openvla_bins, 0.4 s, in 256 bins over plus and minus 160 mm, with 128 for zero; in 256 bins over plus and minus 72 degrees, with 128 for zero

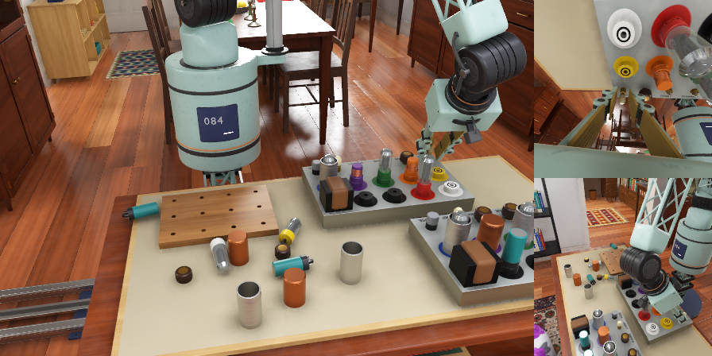R 398 -66 1101, 4 40 92, -100 1 4, 28. Base. Camera 617, -3 -86 -52

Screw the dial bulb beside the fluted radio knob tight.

128 125 128 117 128 128 35 128 128 128
